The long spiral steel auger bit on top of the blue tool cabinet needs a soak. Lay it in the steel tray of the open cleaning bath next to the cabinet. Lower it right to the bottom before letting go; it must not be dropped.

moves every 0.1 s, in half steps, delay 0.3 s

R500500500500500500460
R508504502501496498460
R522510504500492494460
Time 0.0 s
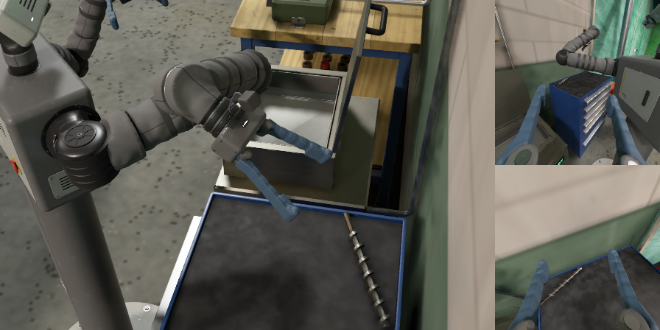C544 R516685428578551463455503411124e489694521 L421701599548508412413517454124e351770647

R546522513499486487500
R573534522499478481460
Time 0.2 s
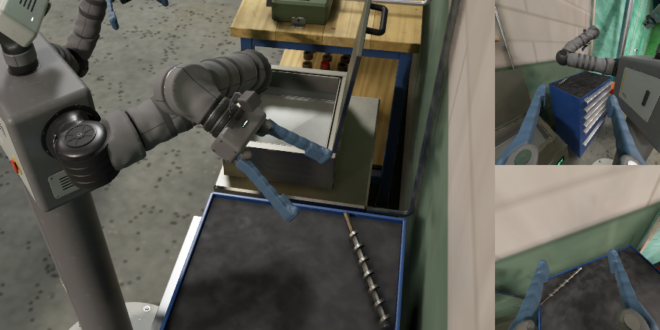C544 R516685428578551463455503411124e489694521 L421701599548508412413517454124e351770647

R593546533498476477467
R604556543500478475500
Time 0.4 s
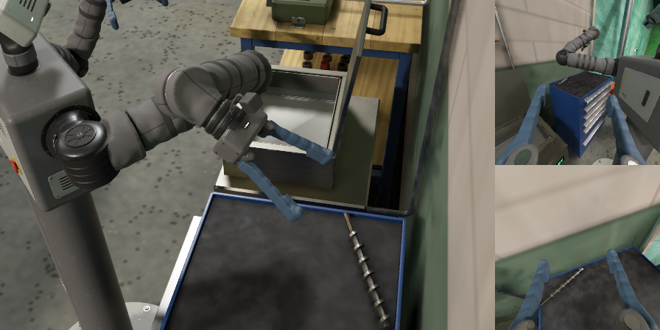C544 R517686429580549465458504410111e489694521 L421701599548508412413517454124e351770647

R607570541505490481500
R603586532511504489500e483680493
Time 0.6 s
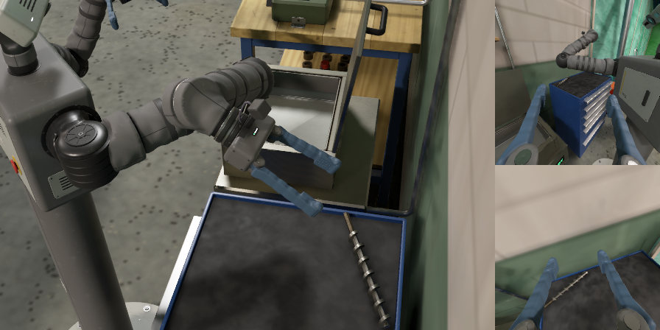C544 R526690431585543471465506406084e490702520 L421701599548508412413517454124e351770647

R596600522518518496500e465666505
R588608518520528501500e454638519
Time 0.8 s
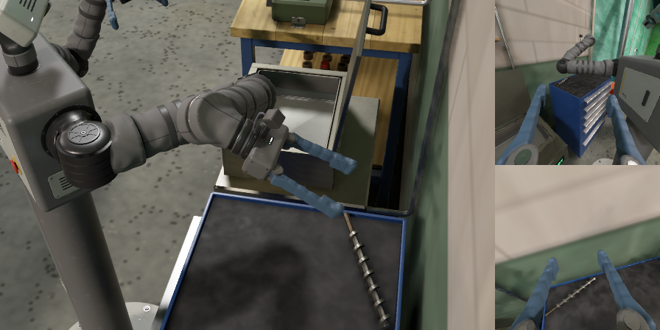C544 R532693434588539475469508405081e491708520 L421701599548508412413517454124e351770647

R576608517521536506500
R562608515522540510500
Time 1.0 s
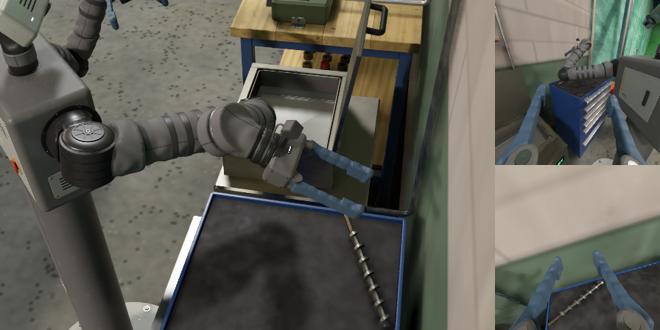C544 R540700436589538474468512406065e490723519 L421701599548508412413517454124e351770647

R546602514521542514500
R533598515519544515500
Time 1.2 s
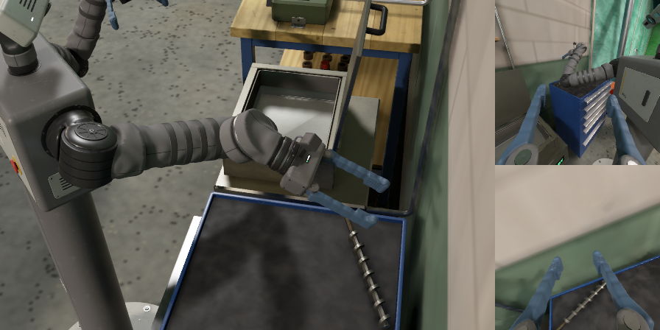C544 R548709438586540470461517410065e487735520 L421701599548508412413517454124e351770647

R521592516518544519500
R510586517516544519500
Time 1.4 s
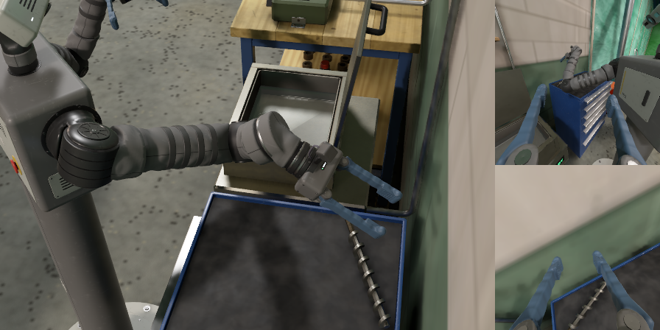C544 R553718439581545463450521416065e483743522 L421701599548508412413517454124e351770647

R500582516515542521500
R491578518515542521500
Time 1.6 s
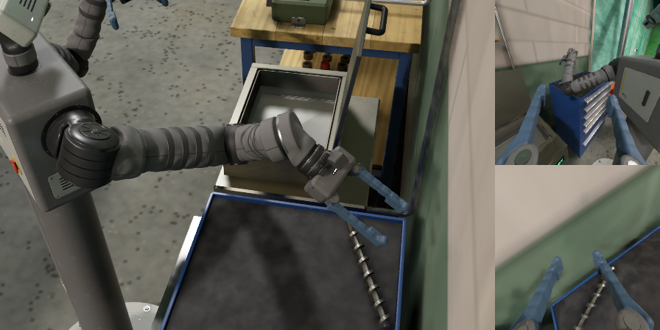C544 R555726440574551456440523424065e480746524 L421701599548508412413517454124e351770647

R482574520515542523500
R475568522513544522500
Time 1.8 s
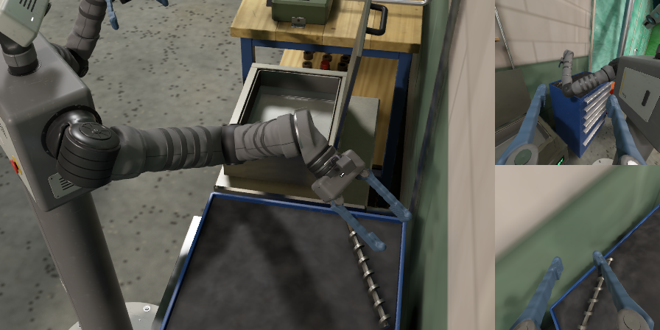C544 R556733441566557450430522433065e478748526 L421701599548508412413517454124e351770647

R470564527513544522500
R467560530510544523500
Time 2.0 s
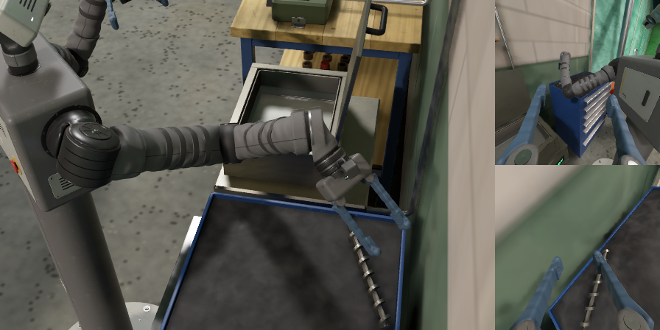C544 R555739443556563446421521442065e476749528 L421701599548508412413517454124e351770647

R467554537510542523500
R472552542508538525500
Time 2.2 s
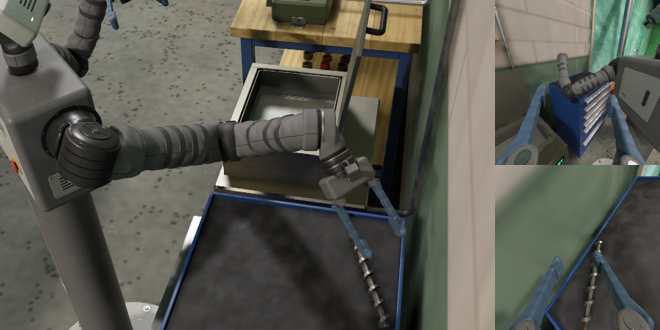C544 R553745445545568442414517453065e475749530 L421701599548508412413517454124e351770647

R476546541506532522500
R484538535503526519500
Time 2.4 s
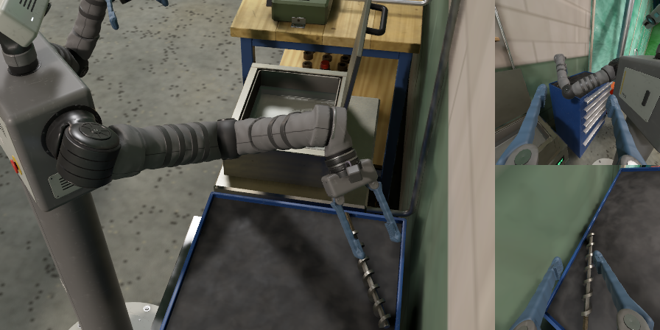C544 R551749447534572440408513464065e475748531 L421701599548508412413517454124e351770647

R490526522503518513500
R494514513
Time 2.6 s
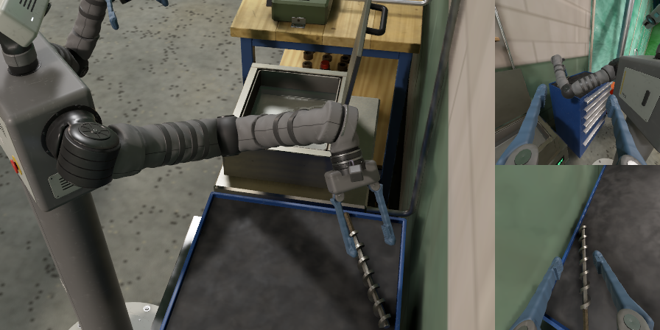C544 R549754451522575438404507474065e474746532 L421701599548508412413517454124e351770647

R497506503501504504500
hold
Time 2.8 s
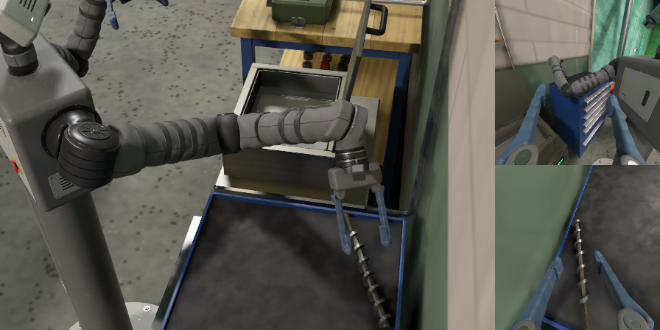C544 R547757453514577438402502481065e475745533 L421701599548508412413517454124e351770647

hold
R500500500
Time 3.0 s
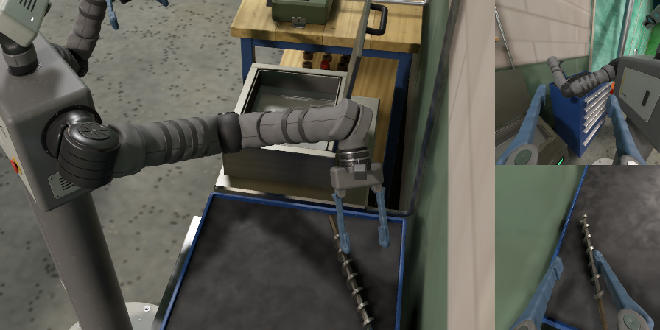C544 R547758454511577437401501484065e475744533 L421701599548508412413517454124e351770647

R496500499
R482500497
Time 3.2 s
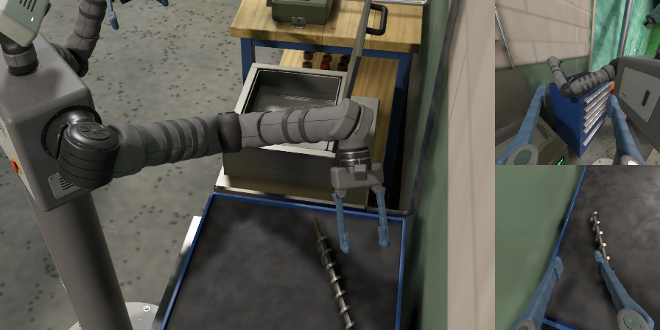C544 R547758454510577438401500484065e475744533 L421701599548508412413517454124e351770647

R463502492
R435504487
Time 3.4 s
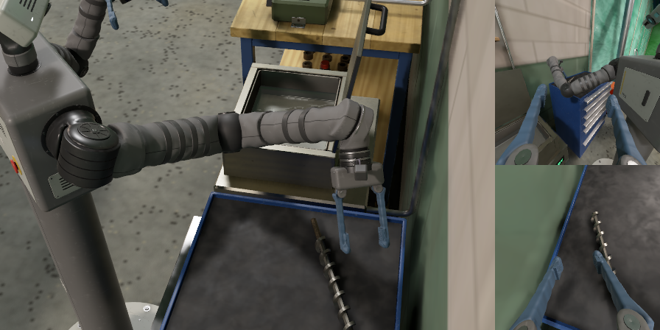C544 R547758454510577438401500484065e475744533 L421701599548508412413517454124e351770647

R418504482
R418504482
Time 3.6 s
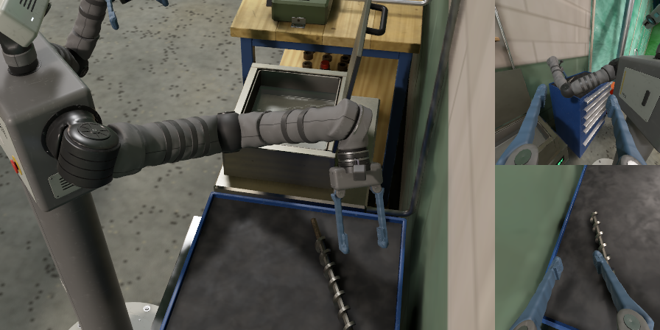C544 R545758454510578438401500484065e475744533 L421701599548508412413517454124e351770647

R433502486
R457504490
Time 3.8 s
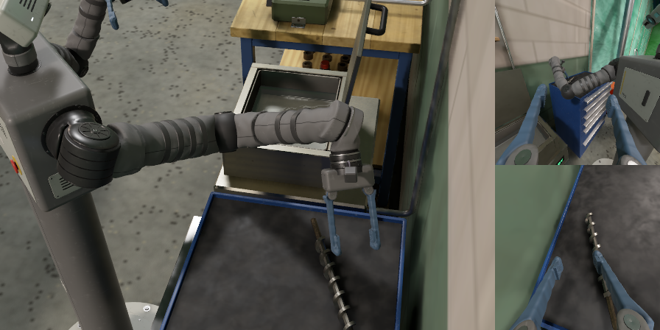C544 R540758453510578438401500484065e473745535 L421701599548508412413517454124e351770647

hold
R492500498
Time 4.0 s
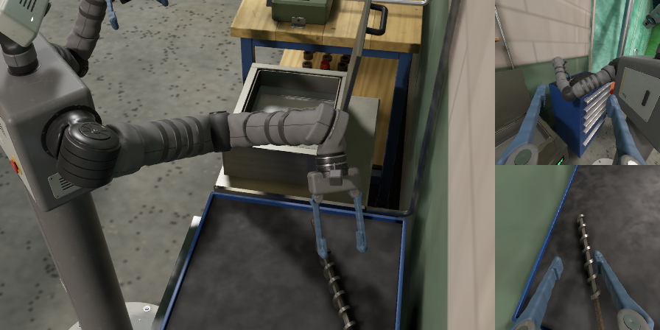C544 R534758451511578438401501484065e469747537 L421701599548508412413517454124e351770647

hold
hold
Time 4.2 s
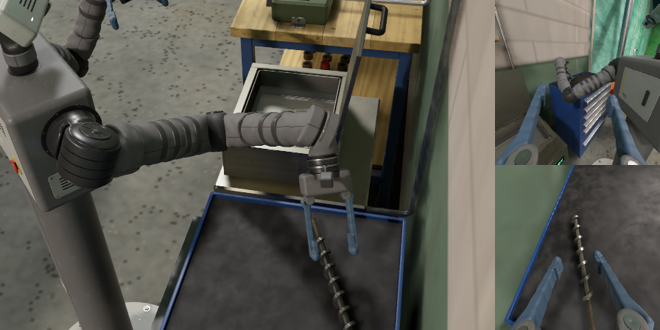C544 R530759451511578438401500484065e467748539 L421701599548508412413517454124e351770647

R501502498
R501512490
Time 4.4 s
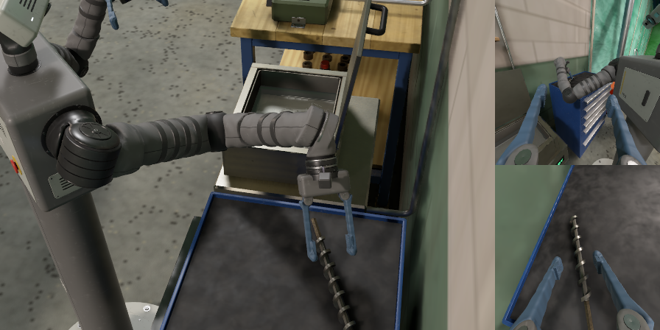C544 R530759451510578438401500484065e467748539 L421701599548508412413517454124e351770647

R500524477
R500542463
R500552452
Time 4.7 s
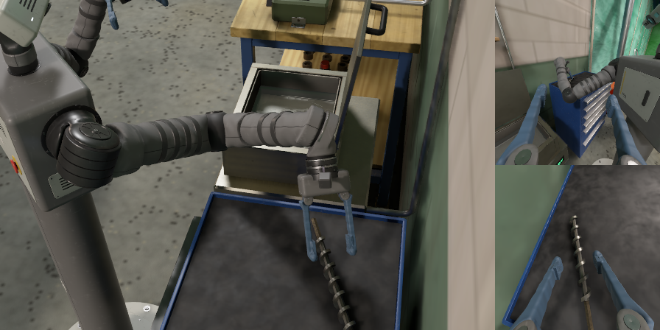C544 R530759451510578438401500484065e467748539 L421701599548508412413517454124e351770647

R502554453
R502544461
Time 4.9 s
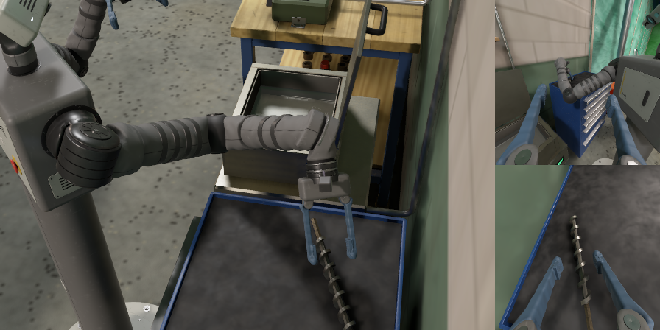C544 R530761449510578438401500484065e467749538 L421701599548508412413517454124e351770647

R502528476
hold
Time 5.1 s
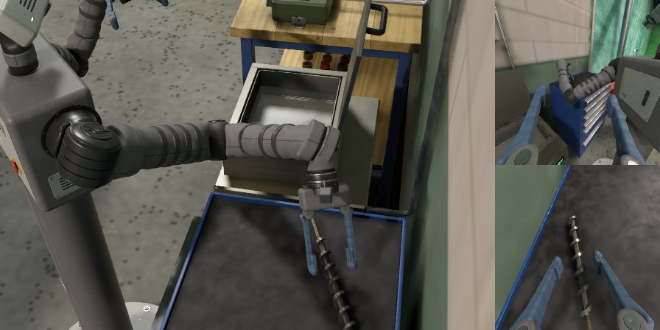C544 R530765445510577438401500484065e468752535 L421701599548508412413517454124e351770647

hold
R500500500500498500460
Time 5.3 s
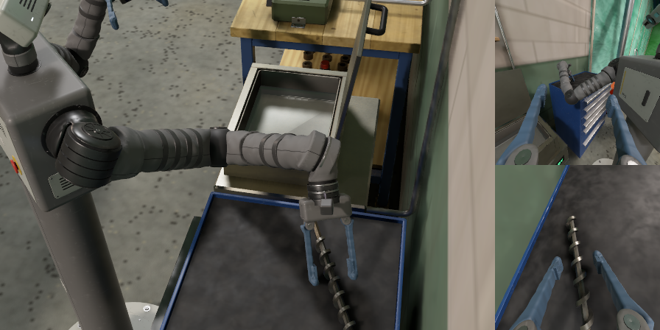C544 R530769442510578438401500484065e468756533 L421701599548508412413517454124e351770647

R500500500500498500460
R500500500500500500460
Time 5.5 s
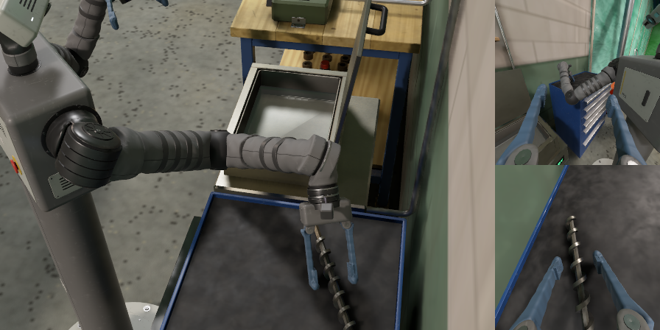C544 R530770441510578438401500484065e468757532 L421701599548508412413517454124e351770647

R500500500500500500460
R500500500500500500464
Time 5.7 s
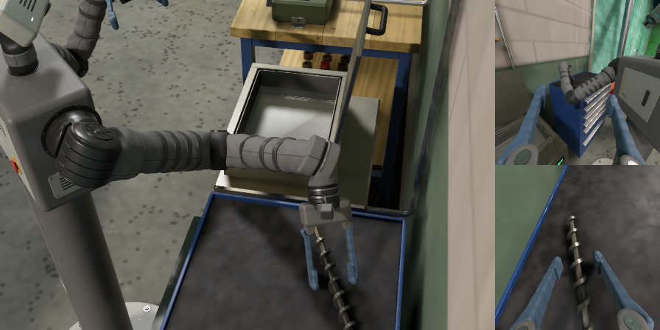C544 R530770441510578438401500484065e468757531 L421701599548508412413517454124e351770647

hold
R500496500
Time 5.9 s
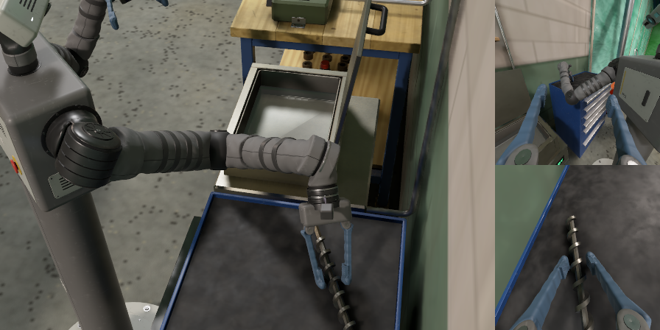C544 R530770441510578438401500484027e468757531 L421701599548508412413517454124e351770647

R499484502
R499464504
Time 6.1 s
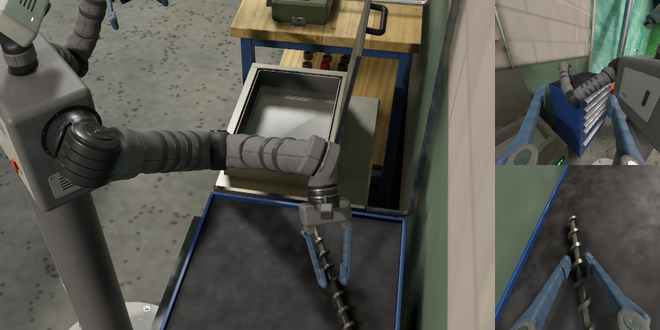C544 R530770441510578438401500484026e468757531 L421701599548508412413517454124e351770647

R500436516
R500414531501498498500
